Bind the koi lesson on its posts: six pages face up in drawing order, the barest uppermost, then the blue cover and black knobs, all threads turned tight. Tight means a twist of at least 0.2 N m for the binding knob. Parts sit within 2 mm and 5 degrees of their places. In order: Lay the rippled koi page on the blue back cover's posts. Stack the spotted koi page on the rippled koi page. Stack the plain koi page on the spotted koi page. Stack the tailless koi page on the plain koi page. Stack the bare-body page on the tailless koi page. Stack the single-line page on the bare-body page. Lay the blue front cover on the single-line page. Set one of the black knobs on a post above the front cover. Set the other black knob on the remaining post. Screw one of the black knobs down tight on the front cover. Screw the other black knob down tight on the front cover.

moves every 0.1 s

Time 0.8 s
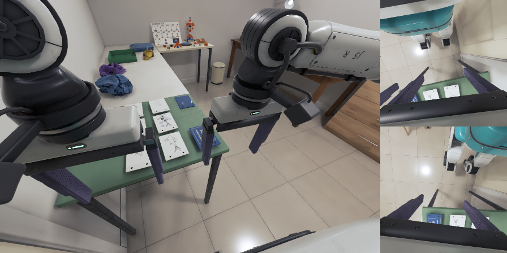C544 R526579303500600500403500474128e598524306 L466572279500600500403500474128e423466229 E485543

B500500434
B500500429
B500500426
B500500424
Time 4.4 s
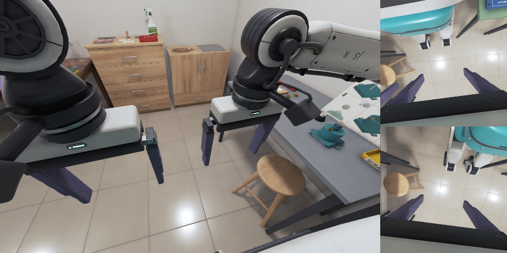C544 R526579303500600500403500474128e600524304 L466572280500600500403500474128e424466231 E485543

R499499500 L499500499 B505500508
B509500514
B514500519
B518501524
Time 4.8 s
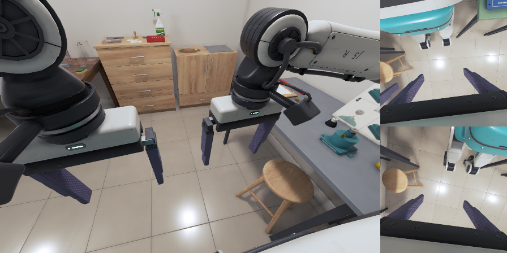C544 R526579303500600500403500474128e601524302 L466572280500600500403500474128e424466230 E485543

B522501530
B526501535
B529501540
R499501501 B533501545
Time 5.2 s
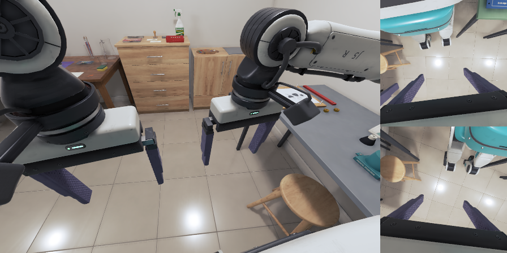C544 R525579303500600500403500474128e602524300 L466572279500600500403500474128e424466230 E485543

L499500500 B536501550
R499500500 B539502554
B541503559
B544503563
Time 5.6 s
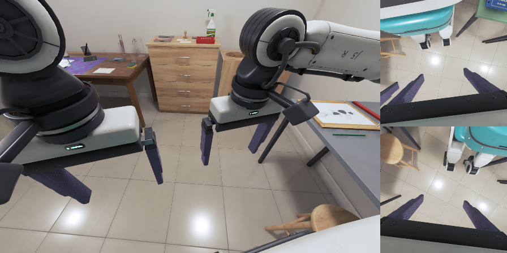C544 R525579303500600500403500474128e602524299 L466572279500600500403500474128e424466230 E485543

B547503566
B550503569
B552503572
B554503575
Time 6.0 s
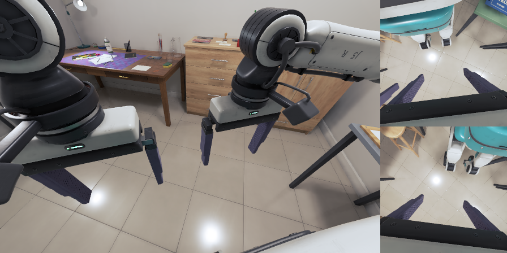C544 R525579303500600500403500474128e603524298 L466572279500600500403500474128e424466230 E485543

B555504578
B556505580
R499500500 B558505581
B559504582
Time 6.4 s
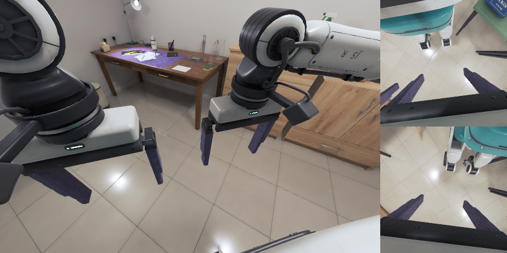C544 R525579303500600500403500474128e603524298 L466572279500600500403500474128e425466230 E485543

B559504583
B560505584
L499500499 B560505584
B560505584
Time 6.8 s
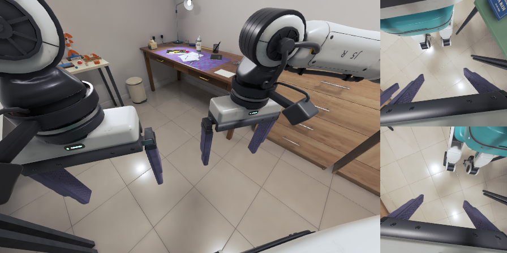C544 R525579303500600500403500474128e603524298 L466572279500600500403500474128e425466229 E485543

B559504584
B559504583
B558504581
B557504579
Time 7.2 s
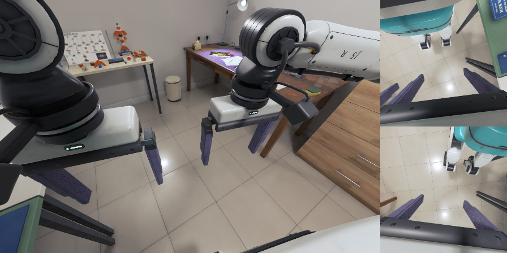C544 R525579303500600500403500474128e603524298 L466572279500600500403500474128e424466229 E485543

B555504577
B553504575
B551504572
B549503569
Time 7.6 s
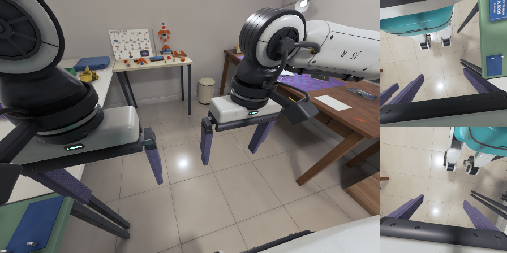C544 R525579303500600500403500474128e602524299 L466572279500600500403500474128e424466230 E485543

B547503566
B545502563
B542502558
B538502554
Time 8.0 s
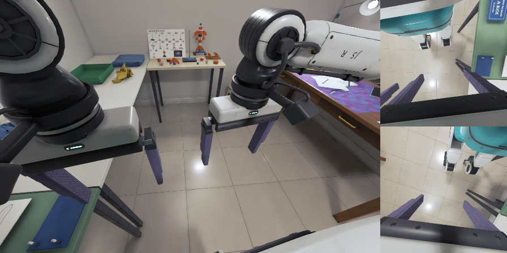C544 R525579303500600500403500474128e602524300 L466572279500600500403500474128e424466230 E485543

B535502549
B532501545
B529501540
R501500500 L501500500 B525501535
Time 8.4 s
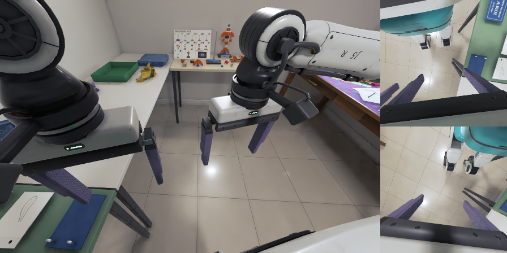C544 R525579303500600500403500474128e601524301 L466572279500600500403500474128e424466230 E485543

B521500530
B517500525
B514500519
B510500513
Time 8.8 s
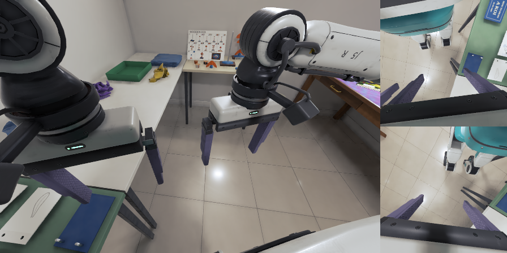C544 R525579303500600500403500474128e600524303 L466572279500600500403500474128e424466230 E485543

R501500499 B505500507
R501500499
hold
hold
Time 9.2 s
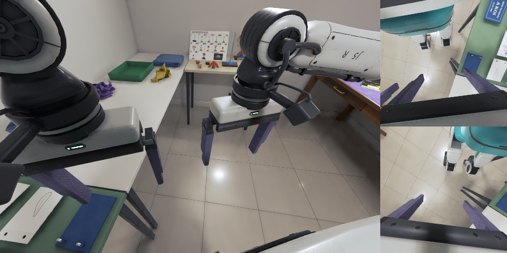C544 R526579303500600500403500474128e600524304 L466572279500600500403500474128e423466230 E485543

L500500501
hold
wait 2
B501500503
B502500510
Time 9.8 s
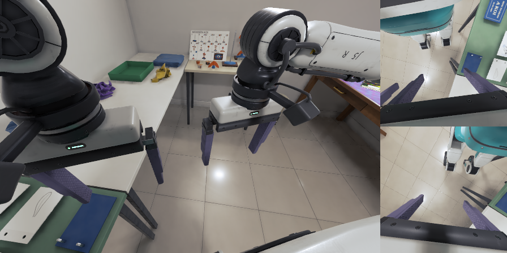C544 R526579303500600500403500474128e600524304 L466572280500600500403500474128e423466231 E485543

B503500519
B505500527
R499500500 B507500536
L499500500 B509500544
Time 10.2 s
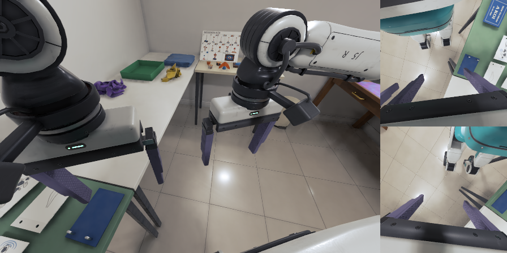C544 R525579303500600500403500474128e599524304 L466572280500600500403500474128e423466231 E485543

B511501551
B512501557
B512501564
B513501569
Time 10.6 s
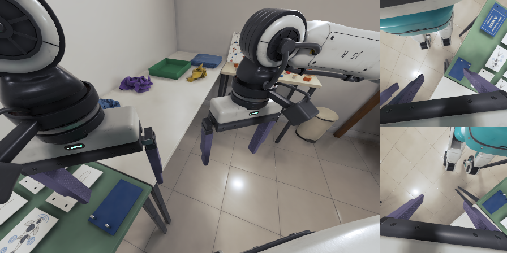C544 R525579303500600500403500474128e599524304 L466572279500600500403500474128e423466230 E485543

B514501573
B515501576
R499500500 B516501578
B516501580
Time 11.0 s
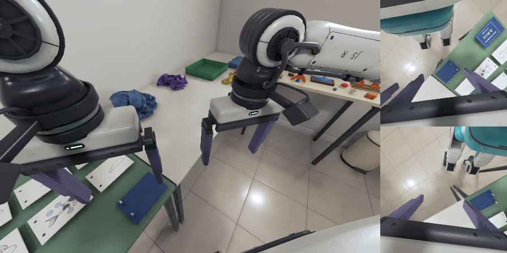C544 R525579303500600500403500474128e599524304 L466572279500600500403500474128e423466230 E485543

B516501581
R500500500 B516501580
B515501578
B515501575
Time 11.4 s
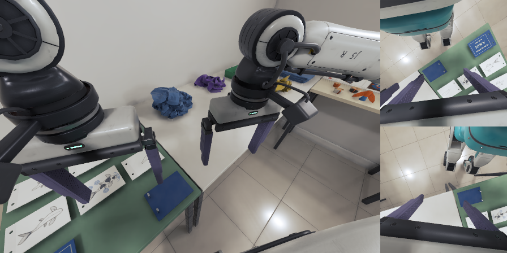C544 R525579303500600500403500474128e599524304 L466572279500600500403500474128e423466230 E485543

B514501572
B513501567
B512501562
B511501556
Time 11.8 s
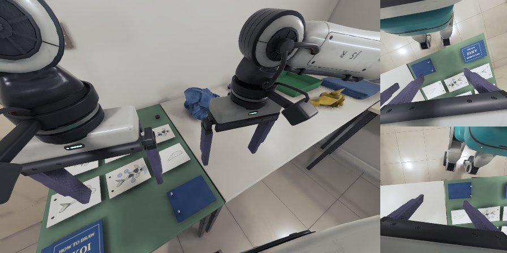C544 R525579303500600500403500474128e599524304 L466572279500600500403500474128e423466230 E485543

B510500549
R501500500 B509500542
B507500534
B505500526
